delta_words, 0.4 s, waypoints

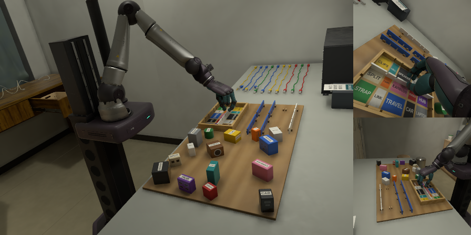R 148 461 1083, 6 100 -5, 86 -8 -50, 10, tips 15 35 124, 24 60 125, 6 59 125, -10 42 60, -21 39 57. Base. Camera 1300, -7 40 92, 99 17 0

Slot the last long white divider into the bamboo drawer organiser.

R right 150 up 25 near 68 tipaway 2 ccw 1 tipleft 2 open 2t500500500i500501500m500501501r500498506l500500502
